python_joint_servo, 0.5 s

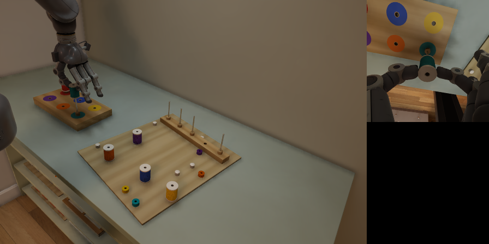R joints -57 52 -39 103 33 50 67, 546 244 151, 0 -1 -100, 3 -100 1, 28, tips 0 -28 157, 30 95 176, 0 24 159, -30 98 176. Torso joints 897. Base. Camera -55 -521 606, 76 37 -53, 49 -87 8
arm.servo_j([-0.992, 0.908, -0.687, 1.794, 0.581, 0.880, 1.172])
arm.gripper.move(0.028)
arm.move_thumb(0.000, -0.028, 0.157)
arm.move_index(0.030, 0.095, 0.176)
arm.move_middle(0.000, 0.024, 0.159)
arm.move_ring(-0.030, 0.098, 0.176)
torso.move(0.897)
base.move(0.000, 0.000, 0.000)

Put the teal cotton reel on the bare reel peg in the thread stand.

arm.servo_j([-0.941, 1.007, -0.611, 1.768, 0.682, 0.783, 1.150])
arm.gripper.move(0.013)
arm.move_thumb(0.000, -0.025, 0.156)
arm.move_middle(0.000, 0.020, 0.158)
arm.move_ring(-0.030, 0.097, 0.176)
